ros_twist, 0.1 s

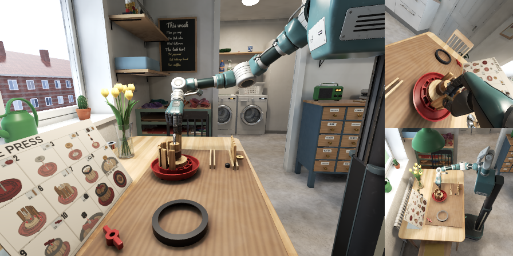R 562 -123 925, 0 5 -100, -20 98 5, 4, tips 16 37 124, 23 56 126, 7 56 125, -10 43 56, -22 42 51. Base. Camera 254 612 1136, 31 -92 -24, -95 -31 -1

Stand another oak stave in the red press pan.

twist: {linear: {x: 0.016, y: 0.013, z: -0.063}, angular: {x: 0.08, y: 0.04, z: 0.09}}
gripper: {position: 0.000}
thumb: {thumb_x: 0.000, thumb_y: 0.000, thumb_z: 0.000}
index: {index_x: 0.000, index_y: 0.000, index_z: 0.000}
middle: {middle_x: 0.000, middle_y: 0.000, middle_z: 0.000}
ring: {ring_x: 0.000, ring_y: 0.000, ring_z: 0.000}
little: {little_x: 0.000, little_y: 0.000, little_z: 0.000}
cmd_vel: {linear: {x: 0.000, y: 0.000}, angular: {z: 0.00}}
